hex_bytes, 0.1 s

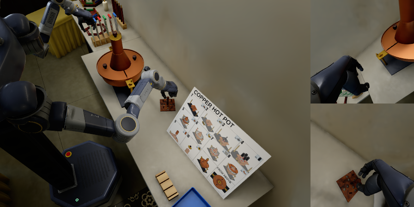R 68 872 742, 0 100 0, 89 0 46, 22, tips 15 28 124, 24 65 126, 6 65 125, -10 40 66, -21 39 59. L -417 698 1141, 0 100 1, -91 0 -40, 26, tips 15 -18 124, 15 -75 125, 6 -44 74, -10 -40 66, -21 -39 60. Base. Camera 1741, 0 79 62, 100 1 0

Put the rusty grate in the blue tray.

8017FF852800800800C74800800800800800800800800800800800800800800800800800800800800800BB9800800800800800800800800800800800800800800800800800800
